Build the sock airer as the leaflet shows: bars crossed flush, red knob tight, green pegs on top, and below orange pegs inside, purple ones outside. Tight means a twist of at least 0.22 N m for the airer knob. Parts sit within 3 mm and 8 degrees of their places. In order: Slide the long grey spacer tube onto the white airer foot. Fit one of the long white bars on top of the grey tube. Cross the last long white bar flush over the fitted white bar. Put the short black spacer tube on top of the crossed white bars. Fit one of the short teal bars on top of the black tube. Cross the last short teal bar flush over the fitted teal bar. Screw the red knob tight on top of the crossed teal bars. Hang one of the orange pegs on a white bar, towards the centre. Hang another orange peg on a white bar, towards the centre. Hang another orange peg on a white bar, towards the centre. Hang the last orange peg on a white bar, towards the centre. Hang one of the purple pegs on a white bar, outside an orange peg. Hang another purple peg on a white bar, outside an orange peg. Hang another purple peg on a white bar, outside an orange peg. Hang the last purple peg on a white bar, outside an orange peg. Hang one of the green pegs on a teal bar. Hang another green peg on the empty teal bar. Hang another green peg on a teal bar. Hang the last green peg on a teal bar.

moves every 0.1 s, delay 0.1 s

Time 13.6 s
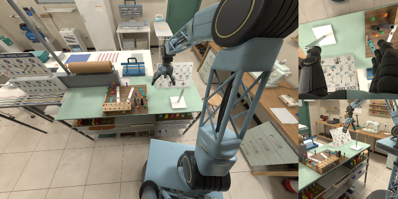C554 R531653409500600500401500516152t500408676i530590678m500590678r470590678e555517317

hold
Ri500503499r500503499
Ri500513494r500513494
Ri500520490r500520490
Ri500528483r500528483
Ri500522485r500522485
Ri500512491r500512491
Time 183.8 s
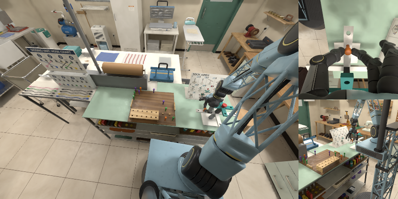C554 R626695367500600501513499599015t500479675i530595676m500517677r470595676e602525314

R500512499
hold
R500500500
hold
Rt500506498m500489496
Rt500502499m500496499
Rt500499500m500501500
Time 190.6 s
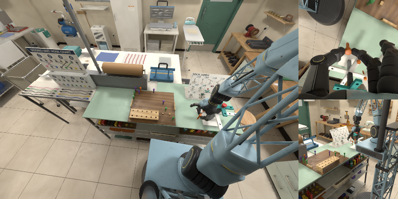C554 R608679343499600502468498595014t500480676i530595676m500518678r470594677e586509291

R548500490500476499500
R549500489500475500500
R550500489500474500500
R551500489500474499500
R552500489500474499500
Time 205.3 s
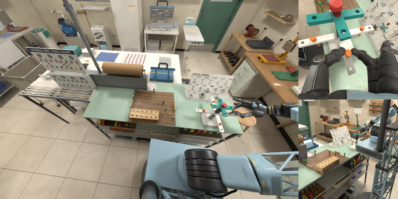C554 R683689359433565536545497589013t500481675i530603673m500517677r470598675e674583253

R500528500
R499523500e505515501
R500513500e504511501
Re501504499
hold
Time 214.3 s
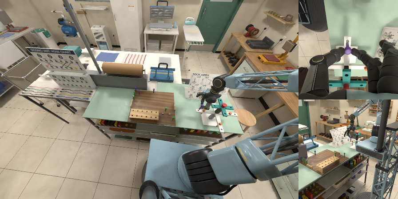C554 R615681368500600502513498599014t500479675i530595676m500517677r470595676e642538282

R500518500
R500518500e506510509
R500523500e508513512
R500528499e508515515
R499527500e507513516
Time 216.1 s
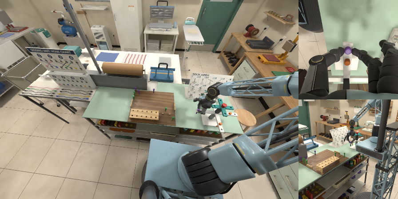C554 R615698368500600502513498599019t500477675i530594676m500519677r470595676e646546291

R488479509500504500500t500489500i500517491m500512500r500519489e490489500
R475483520500507500500t500487501i500517490m500513501r500520488e489495514
R463494531500510500500i500516489m500510501r500516489e490505531
R456504536499512500500i500514490r500512491e487510545
R453510537499513500500t500497500i500510492m500504500r500508493e481511552
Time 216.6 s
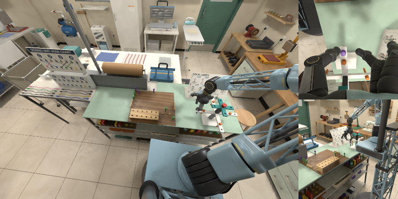C554 R604690377500600502524498597048t500463676i530616664m500534678r470618663e640545301

R452510538500514500500i500505495m500502500r500505496e476509551
R451509538501514500500e474510549
R451509538501514500500i500502498r500501499e472512548
R451510539500514500500e470513548
R451510539500514500500r500500499e468515546
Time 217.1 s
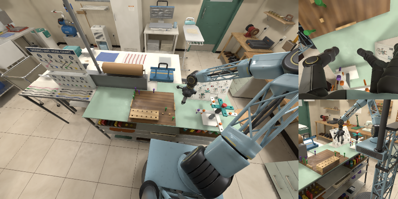C554 R579695397501600501548499588052t500461676i530624657m500537678r470623658e626551327

R451510539501514500500r500504496e466516543
R451510538501514500500r500505496e465517541
R451509539501514500500e463518539
R450510540501514500500e462520538
R451510539501514500500r500501499e461522536
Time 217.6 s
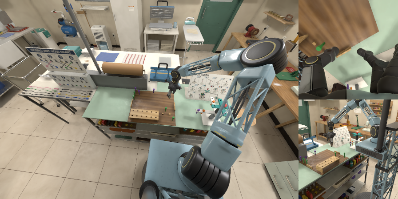C554 R553701417501600501569499572052t500461676i530625657m500537678r470624657e608561349

R451510539501514500500e460522533
R451510539501514500500e458524531
R451510539501514500500e457526529
R455509536501513500500e459524525
R460508532501511500500e462523521
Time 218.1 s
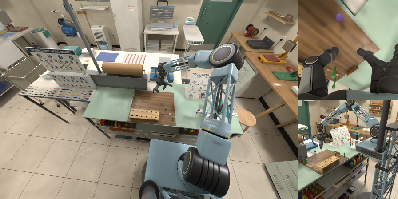C554 R527706438501600500586499552052t500461676i530625657m500537678r470625657e586574365

R470506525501509500500e471518515
R479504517501506500500e480513510
R489502509501503500500e489506505
Re496502501
hold
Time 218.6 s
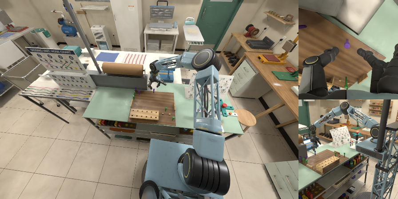C554 R515709447502600500591499541052t500461676i530625657m500537678r470625657e576581370

hold
hold
hold
R500508500t500503500m500497500
R500516501t500506500m500493500
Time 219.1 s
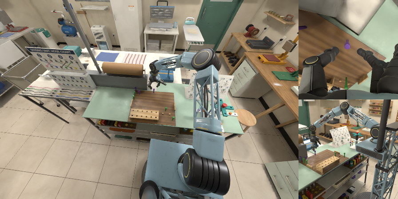C554 R515709448501600500591498541052t500461676i530625657m500536678r470625657e576581370

R499520500t500510500m500490500
R499517500501499500500t500512500m500489500
R499510500t500512500m500488500
R500503500t500512500m500489500e502503501
Rt500503499i500499501m500494498r500499501e503502501
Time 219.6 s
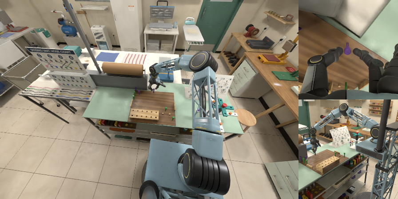C554 R515717448501600501591498542021t500476676i530625657m500521678r470625657e575585372

Rt500501500i500500501m500499500r500499500
Rt500502499m500496499
Rt500507498i500496504m500490497r500497503
Rt500511496i500493506m500484494r500494505
Rt500511496i500493506m500484494r500492506
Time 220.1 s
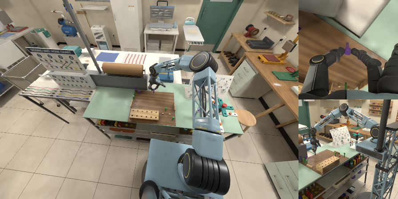C554 R515717448501600501591498542015t500478675i530622660m500517678r470623659e576586372

R500498499i500492506r500491507
R502490499500501500500i500492506r500494505
R508481498i500492506r500497502
R525479492500503500500i500492505
R544482486500505500500i500492505r500499501e532476483
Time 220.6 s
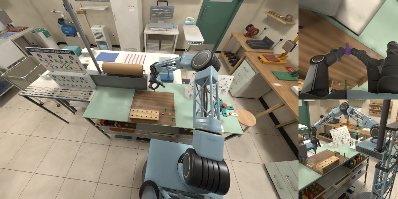C554 R519711446502600501592498540014t500479675i530610669m500517677r470609670e579580369

R557485482499506500500i500493504r500497502e541477479
R562486481499506500500i500493504e541477477
R563486480499507500500e540476474
R563486479499507500500i500495502e538477473
R563486479499507500500e537479472
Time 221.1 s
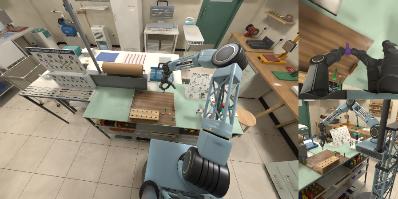C554 R550703436502600501596498529014t500479675i530600674m500517677r470606671e600567356

R563486480500507500500i500497501e535480471
R563486481500507500500i500496502e533482470
R562486480499507500500e531484469
R562486480499507500500e530485469
R562486480499507500500e528486469
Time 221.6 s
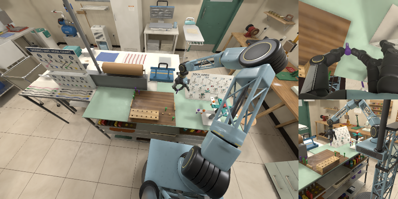C554 R583696426501600501599499517014t500479675i530595676m500517677r470606671e617557340

R563485481500507500500e527487468
R563486480499507500500e525490469
R563486480499507499500e524491469
R562486480500507499500e523492469
R562486480500507500500e521493469
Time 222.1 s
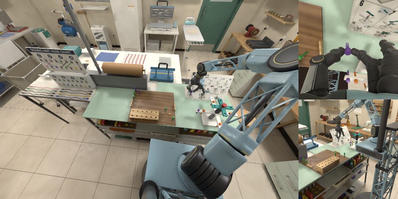C554 R615689416502600501600498504014t500479675i530595677m500517677r470606671e630551323

R562486480500507500500e519495471
R562486480499506500500e519497472
R561487480499506500500e518498474
R558487482500506500500e515499476
R551489484500506499500e513500480
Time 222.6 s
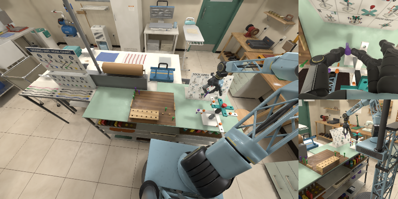C554 R647682406501600500600499492014t500479675i530595677m500517677r470606671e640550309

R538491488500505499500
R525494492
R512498496
hold
R500500500500501500500
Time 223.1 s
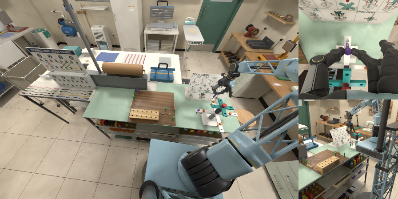C554 R659679402502600500599498488014t500479675i530595677m500517677r470606671e643550304

hold
hold
R500509501500500499500
R501517502500500498500
R501519502
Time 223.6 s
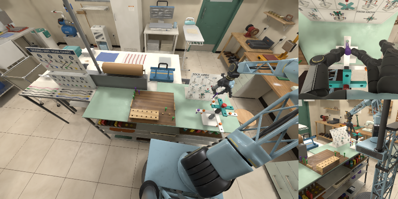C554 R660682402503600500599497487014t500479675i530595677m500517677r470606671e643551306

R500517501e505510505
R500521500
R500528499
R500528500
R500523500
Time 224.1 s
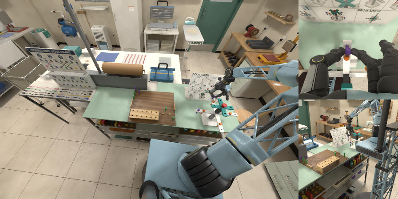C554 R660695402503600500599497487014t500479675i530595677m500517677r470606671e645557310

R500513499
hold
hold
hold
Rt500508498m500489496
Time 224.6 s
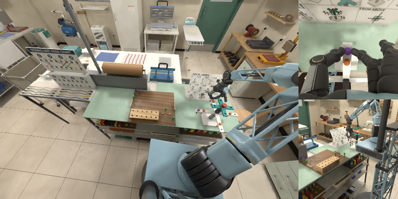C554 R660698402503600500599497487014t500479675i530595677m500517677r470606671e646558311

R500500500500499500500t500503499m500496499
Rt500499500m500501500e503503499
R500500500500500500500
Rt500499500
R500498500t500499500m500500499
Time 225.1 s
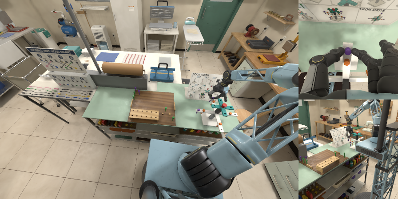C554 R660698403503600500599497488018t500477675i530595677m500519678r470606671e646559311

R500489500t500497500m500503500
R497479501499499500500t500492500i500510495m500509500r500506496
R481476503499491499500t500488500i500517491m500512500r500510493e491486498
R462481506498481498500t500487500i500519489m500513500e487486503
R446491508497473497500t500489500i500516489m500511500r500508494e484489511
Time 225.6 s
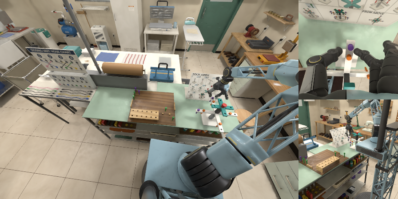C554 R652689404505600500600495501039t500467676i530609669m500530678r470614666e643554310

R437499510496468497500i500512490r500507494e482493518
R433504510496466497500t500497500i500510492r500506495e481496522
R432504510496466497500i500507494r500505496e480498523
R432504509497466497500e479500524
R432503509497466497500r500505495e479501525
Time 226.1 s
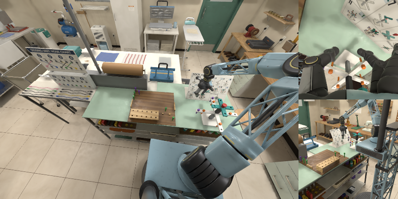C554 R619690408512599498581491558052t500461676i530624658m500537678r470622660e632551321

R433503510496466497500i500501499r500503497e478503527
R433504510496466497500e477505528
R433504510497466497500e476506528
R433504508497466497500e475507528
R433504509497466497500e473509529
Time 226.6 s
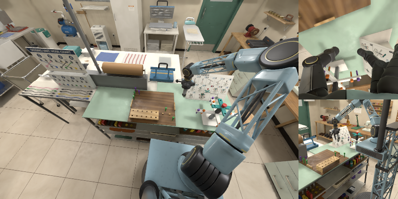C554 R584692414518598502531493595052t500461676i530624657m500537678r470624657e620553335

R433505509497466497500e472511529
R433505510498466497500e470512529
R433505510499466497500e469512528
R434506510500467496500e467513527
R434508511501467496500e466513526
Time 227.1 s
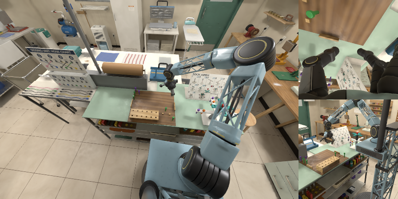C554 R549695419522597510470497595052t500461676i530624657m500537678r470624657e604560350

R435509511502467497500e466514524
R435509512502467497500e466514522
R435510512503468498500e466516521
R436510513503469498500e466517520
R437511514503473498500e465519520
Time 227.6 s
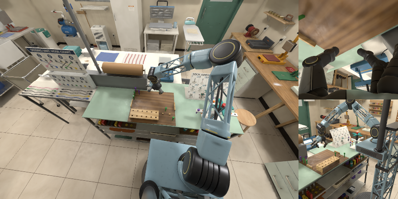C554 R515700425517595525422498562052t500461676i530624657m500537678r470624657e586568362

R437511517503477498500e463521519
R437512519503482499500e460524519
R439512521502486500500e459526517
R445511522501492500500e459526515
R451510521501496500500e461525512
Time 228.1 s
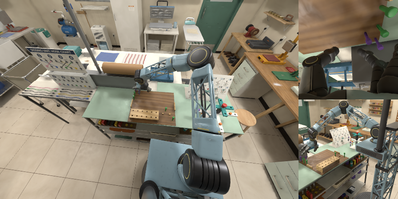C554 R483706435511594531406499535052t500461676i530624657m500537678r470624657e564581371

R463508516e470519508
R476506511e480514505
R489502506
hold
hold
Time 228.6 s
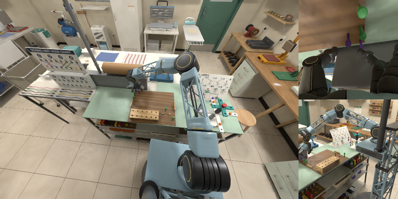C554 R470709440511594532406499534052t500461676i530624657m500537678r470624657e554588374

hold
hold
R501508501t500501500m500499500
R500517501501500501500t500505500m500495500
R500521501t500508500m500492500
